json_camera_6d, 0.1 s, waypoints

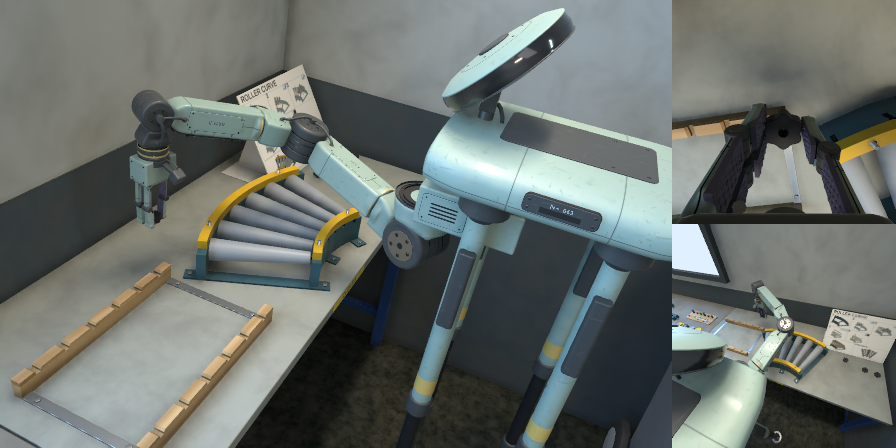R -407 -22 1315, -16 84 53, 54 -37 75, 33. Base. Camera 1668, 14 -84 -53
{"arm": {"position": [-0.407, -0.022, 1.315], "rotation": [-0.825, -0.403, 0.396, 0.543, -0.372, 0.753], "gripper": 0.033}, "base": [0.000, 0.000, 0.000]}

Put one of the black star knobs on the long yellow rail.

{"arm": {"position": [-0.377, -0.029, 1.336], "rotation": [-0.942, -0.275, 0.192, 0.306, -0.471, 0.827], "gripper": 0.024}, "base": [0.000, 0.000, 0.000]}
